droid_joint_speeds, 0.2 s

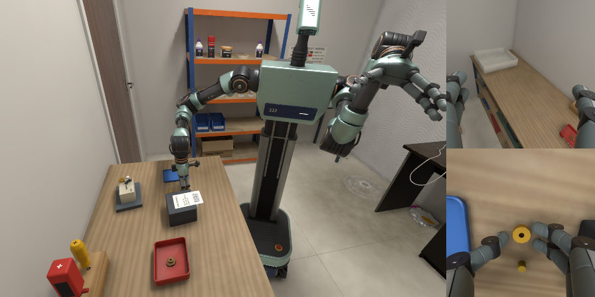R joints -18 59 110 55 -83 -18, 355 -444 25, 0 0 -100, 82 57 0, 28, tips 0 -23 146, 12 22 147, -12 22 147. L joints 63 -16 112 -2 -104 90, 635 117 606, 92 -24 -31, -21 -97 12, 126, tips 0 75 145, 12 -74 147, -12 -74 147. Torso joints 752. Base. Camera 1101 -140 724, -84 -14 -52, -19 98 5

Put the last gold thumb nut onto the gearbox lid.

[-0.01, -0.07, -0.05, -0.04, 0.06, -0.07, 0.78, 0.000, 0.000, 0.000, 0.000, 0.000, 0.000, 0.000, 0.000, 0.000, 0.00, 0.00, 0.00, 0.00, 0.00, 0.00, 0.00, 0.000, 0.000, 0.000, 0.000, 0.000, 0.000, 0.000, 0.000, 0.000, 0.000, 0.000, 0.000, 0.00]
